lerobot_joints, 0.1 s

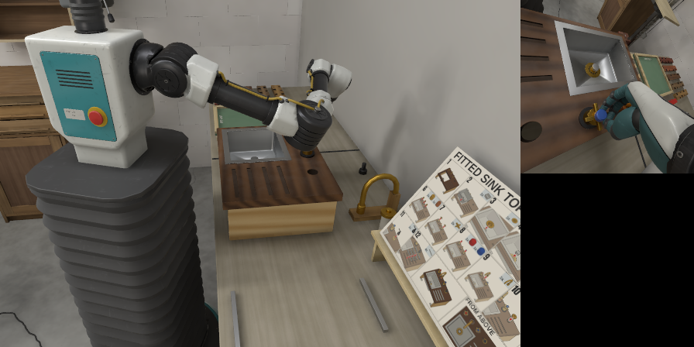R joints 9 66 95 91 -86 -59, 390 -474 221, -6 -14 -99, 41 90 -15, 0, tips 9 41 121, 24 61 125, 5 51 122, -10 43 56, -22 42 51. Torso joints 445. Base. Camera -757 -555 786, 82 18 -54, 22 -98 1
{"j1.pos": 9.1, "j2.pos": 66.3, "j3.pos": 95.4, "j4.pos": 91.0, "j5.pos": -86.4, "j6.pos": -58.9, "grip.pos": 0, "thumb_x.pos": 9.2, "thumb_y.pos": 41.2, "thumb_z.pos": 121.1, "index_x.pos": 23.9, "index_y.pos": 60.8, "index_z.pos": 125.3, "middle_x.pos": 4.9, "middle_y.pos": 50.6, "middle_z.pos": 121.7, "ring_x.pos": -10.3, "ring_y.pos": 42.8, "ring_z.pos": 56.1, "little_x.pos": -22.1, "little_y.pos": 42.1, "little_z.pos": 50.9, "t1.pos": 444.7, "forward.pos": 0.0, "left.pos": 0.0, "turn_left.pos": 0.0}

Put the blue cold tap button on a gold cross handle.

{"j1.pos": 8.6, "j2.pos": 66.6, "j3.pos": 95.7, "j4.pos": 91.3, "j5.pos": -86.2, "j6.pos": -58.8, "grip.pos": 0, "thumb_x.pos": 16.7, "thumb_y.pos": 39.1, "thumb_z.pos": 119.6, "index_x.pos": 22.8, "index_y.pos": 58.8, "index_z.pos": 123.4, "middle_x.pos": 5.0, "middle_y.pos": 60.2, "middle_z.pos": 123.7, "ring_x.pos": -10.3, "ring_y.pos": 41.8, "ring_z.pos": 59.1, "little_x.pos": -21.1, "little_y.pos": 39.6, "little_z.pos": 53.9, "t1.pos": 444.7, "forward.pos": -0.1, "left.pos": 0.0, "turn_left.pos": 0.0}
